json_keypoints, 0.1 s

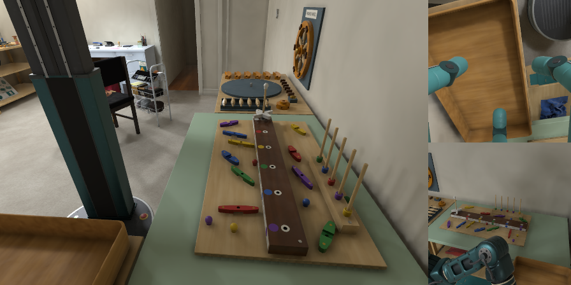R 502 -52 291, 0 0 -100, -68 73 0, 81, tips 0 -49 153, 42 24 152, -42 25 152. Base. Camera 838 609 476, -86 -1 -51, 0 100 -1
{"arm": {"points": [502.1, -51.8, 411.2, 536.7, -88.6, 291.1, 467.5, -14.5, 291.3], "thumb": [0.0, -48.8, 152.6], "index": [42.4, 24.5, 152.4], "middle": [-42.5, 24.5, 152.4]}, "base": [0.0, 0.0, 0.000]}

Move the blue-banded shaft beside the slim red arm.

{"arm": {"points": [502.2, -50.3, 411.1, 536.9, -87.4, 291.0, 467.4, -12.9, 291.1], "thumb": [0.0, -49.1, 152.6], "index": [43.0, 24.2, 152.4], "middle": [-43.0, 24.3, 152.4]}, "base": [2.7, 0.1, 0.083]}
